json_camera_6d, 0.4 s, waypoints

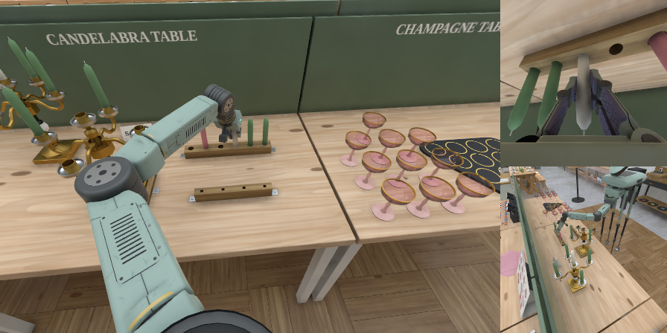R -60 -130 882, 12 24 96, -97 -16 16, 20. Base. Camera 1353, 0 -71 -70
{"arm": {"position": [-0.060, -0.130, 0.882], "rotation": [-0.192, 0.957, -0.216, -0.974, -0.158, 0.163], "gripper": 0.020}, "base": [0.000, 0.000, 0.000]}

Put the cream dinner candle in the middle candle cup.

{"arm": {"position": [-0.066, -0.168, 0.839], "rotation": [-0.184, 0.959, -0.217, -0.976, -0.152, 0.157], "gripper": 0.000}, "base": [0.000, 0.000, 0.000]}
